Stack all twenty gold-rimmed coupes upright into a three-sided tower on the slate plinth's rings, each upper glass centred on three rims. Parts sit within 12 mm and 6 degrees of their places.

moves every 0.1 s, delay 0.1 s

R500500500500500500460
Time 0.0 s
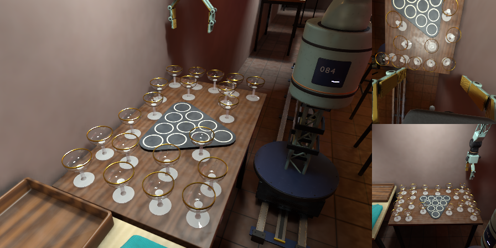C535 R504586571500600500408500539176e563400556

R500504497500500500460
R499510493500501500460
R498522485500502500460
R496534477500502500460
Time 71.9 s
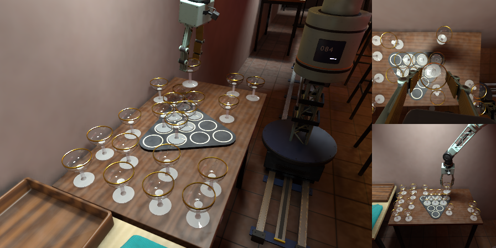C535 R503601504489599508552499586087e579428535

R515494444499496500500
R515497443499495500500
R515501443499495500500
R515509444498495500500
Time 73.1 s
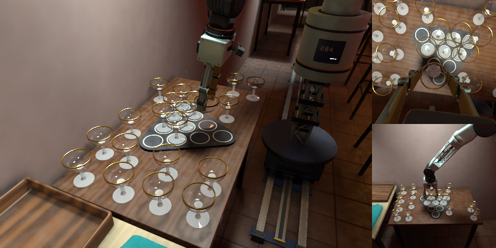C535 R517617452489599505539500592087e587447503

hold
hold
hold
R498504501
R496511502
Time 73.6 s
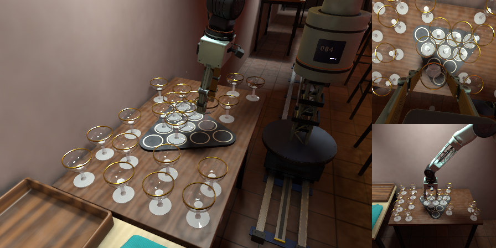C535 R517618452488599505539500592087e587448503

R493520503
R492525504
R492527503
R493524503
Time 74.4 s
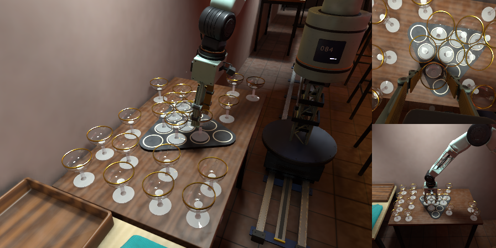C535 R513634454489599505539500592087e580461501

R500502500
R500502500500500500519
hold
hold
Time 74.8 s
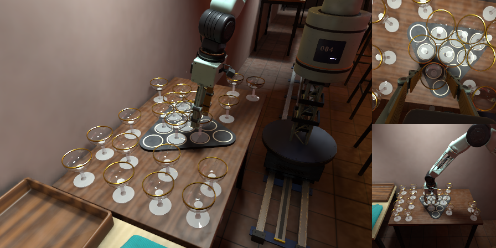C535 R512636454489599505539500592087e580462501

hold
hold
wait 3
R500493500
R500484500
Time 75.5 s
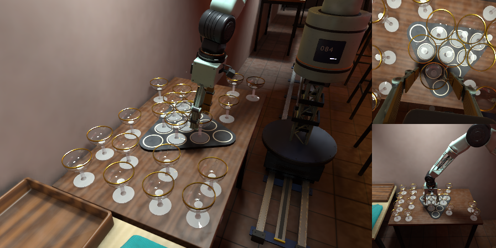C535 R513636454489599505539500592106e580462501

R501470502
R504463507500499499500
R510464519500498499500
R516472532500498498500
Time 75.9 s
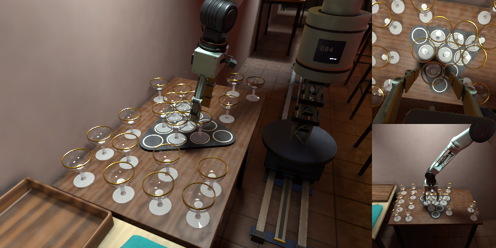C535 R513628455488599504539501592106e582453503

R522485543500497498500
R526493548500496497500
R528500550501496497500
R526502551501497497500
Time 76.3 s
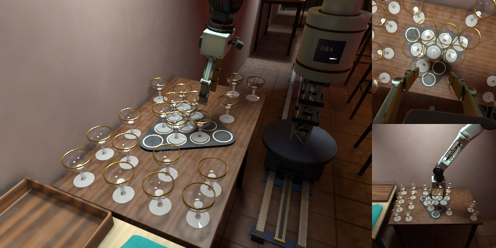C535 R521618471489599502534502594106e585439513

R527504551501497496500
R527504551501497496500
R527505551501496496500
R527505551501496496500
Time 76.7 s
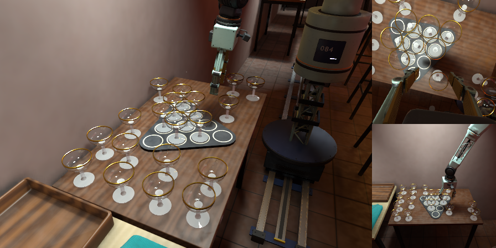C535 R531619490491600501530502595106e585430523

R527505551501496496500
R526504550501497497500
R526504550501497497500
R527505551501496497500
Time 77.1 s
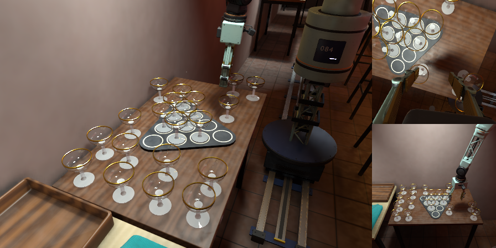C535 R542621510494600500524502597106e583425534

R527505551501496497500
R527504550501497497500
R526504549502497497500
R524504546502497496500
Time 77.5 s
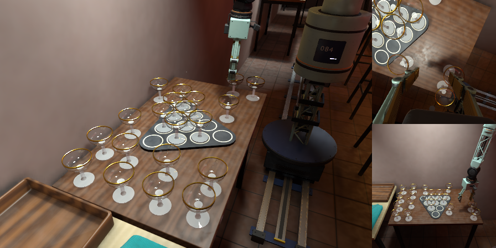C535 R554622534496600499518502598106e579422545

R520506538501497497500
R515508529501498497500
R509510516
R502508506
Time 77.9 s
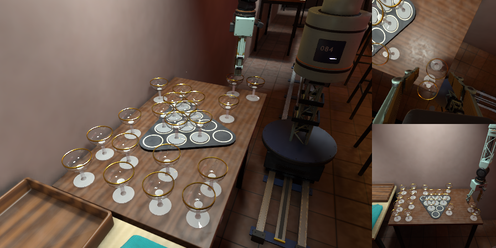C535 R562625549498600499515501599106e574423555

R499505500501500499500
hold
hold
hold
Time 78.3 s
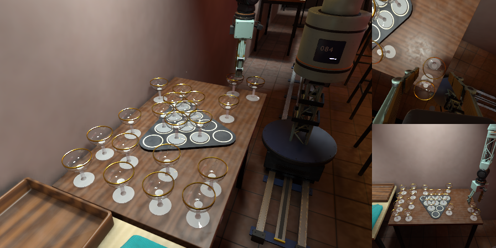C535 R564628552500600500514500599106e572426556

hold
hold
R499508501
R499516500
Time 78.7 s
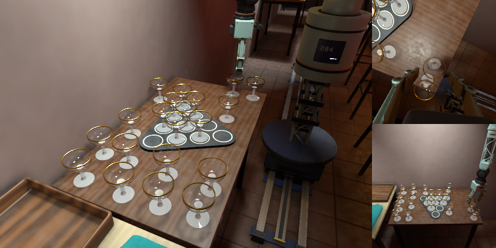C535 R563628552500600500514500599106e572425555

R499523500
R500522500
R500518500
R500512500
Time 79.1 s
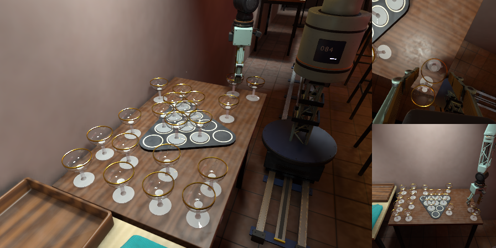C535 R563636552501600500514500599106e567433554

hold
hold
hold
R500500500500500500460
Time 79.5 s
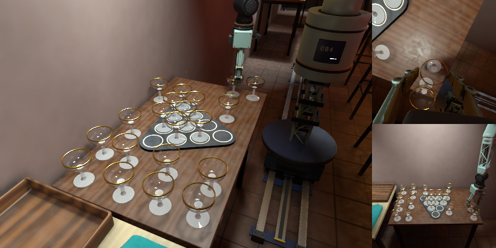C535 R563639552500600500514500599106e565436553

R500500500500500500460
R500500500500500500460
R500500500500500500460
R499500500500500500460
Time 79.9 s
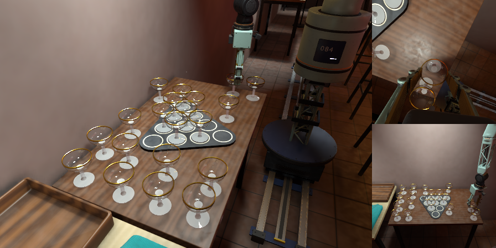C535 R563639552500600500514500599087e565436553

R500500500500500500490
R500500500500500500490
R500496500500500500490
R500489500
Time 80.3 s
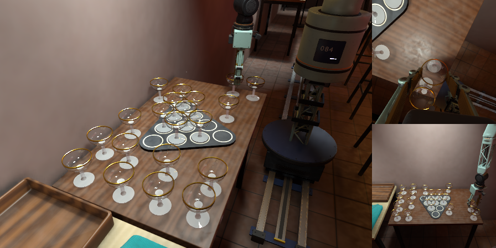C535 R563639552500600500514500599085e565436553

R500477500
R500467499
R497459495500499500500
R494457488
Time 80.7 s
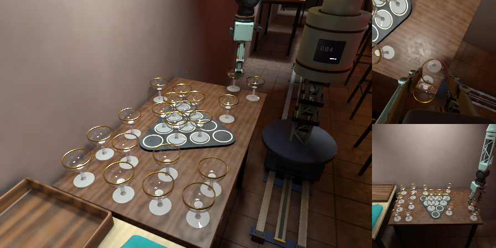C535 R563630552500600500514500599085e570428555

R488462475500497499500
R481470463500496499500
R477479455500496499500
R475485452500496500500
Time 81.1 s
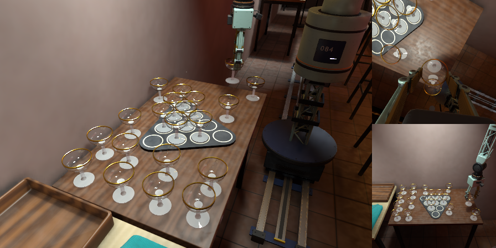C535 R559615543500600500510500599085e583415553

R475489451499495501500
R475491450498495502500
R476491451498495501500
R476491451498495501500
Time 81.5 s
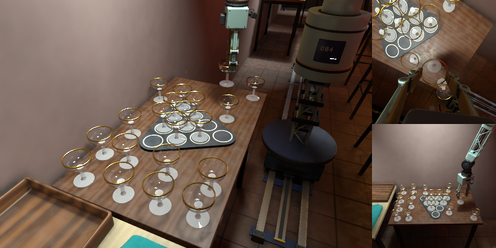C535 R547609521501600502503498600085e587415543

R475491451498495501500
R475491451498495501500
R475491451498495501500
R475491452498495502500
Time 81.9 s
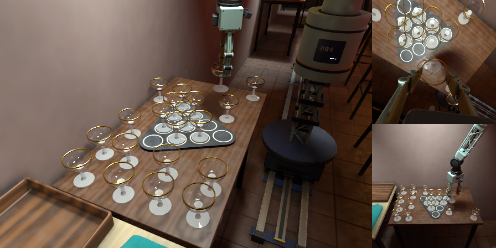C535 R537605500501600502496498600085e589419533

R477492455498496502500
R479494459498496501500
R483498466498497501500
R486502473498497501500
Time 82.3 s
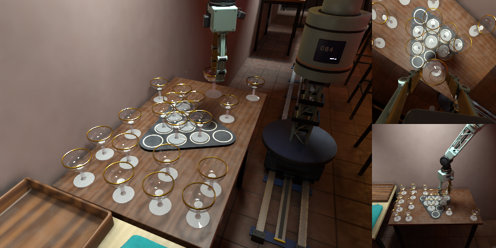C535 R528602482501600502490498599085e588425525

R492506484
R496506492
R499505498
hold
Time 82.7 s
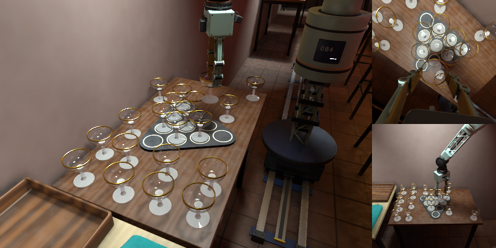C535 R525604476500600500488500599085e587430521

hold
hold
R500506500
R500514500
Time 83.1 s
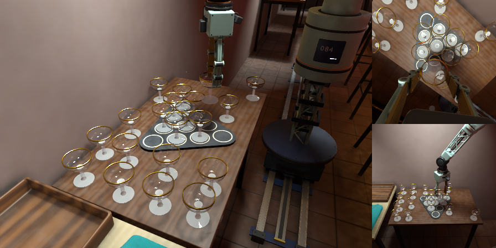C535 R525604476500600500488500599085e587429521

R500528500
R500537501
R500542501
R500540500
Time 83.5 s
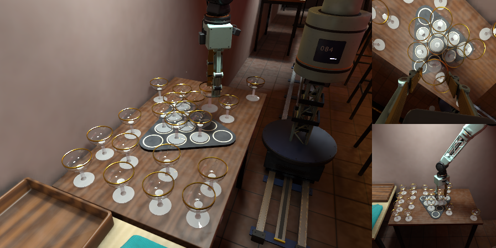C535 R525617476501600501488500599085e583436518

R500535500
R500531500
R500524500
R500518500
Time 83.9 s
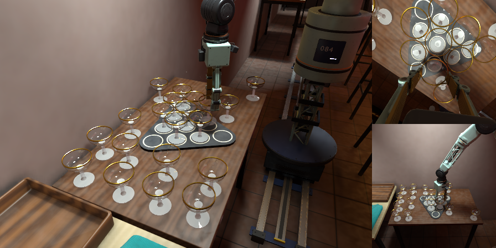C535 R525631476501600500488500599085e578447515

R500511500
R500507500
R500504500
R500502500500500500511
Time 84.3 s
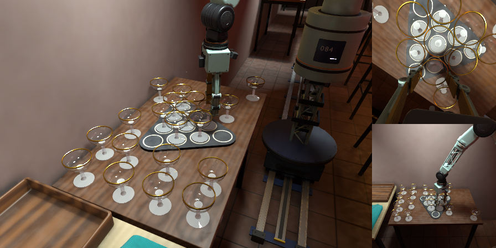C535 R525635476500600500488500599085e576451513

hold
hold
hold
hold
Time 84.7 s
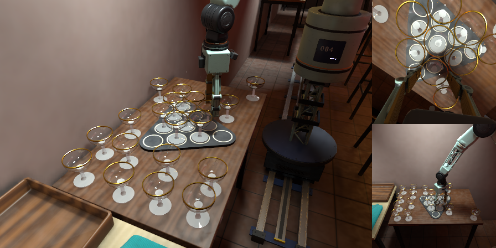C535 R525636476500600500488500599096e576452513

hold
R500493500
R501484501
R502470502
R505462506500501500510
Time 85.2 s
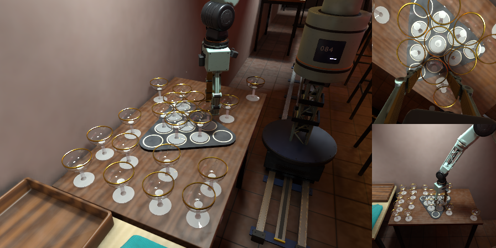C535 R525634476500600500488500599096e577449514

R515464516500502500500
R526473528500503500500
R534486537501504499500
R538495542501505499500
